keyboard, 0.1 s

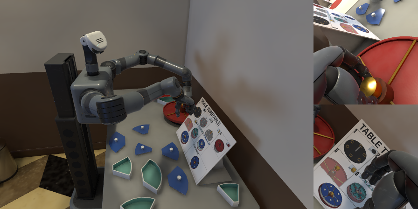R 160 589 912, 0 100 0, 91 0 42, 56, tips 17 11 124, 27 83 125, 6 83 125, -13 40 66. L 217 735 1251, 0 100 0, -4 0 100, 24, tips 17 -23 123, 25 -68 125, 6 -60 123, -14 -43 56. Base. Camera 841, 1 51 86, 100 -2 0

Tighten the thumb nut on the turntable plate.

L> r2 z2 index 0 -2 1 middle 0 -1 0
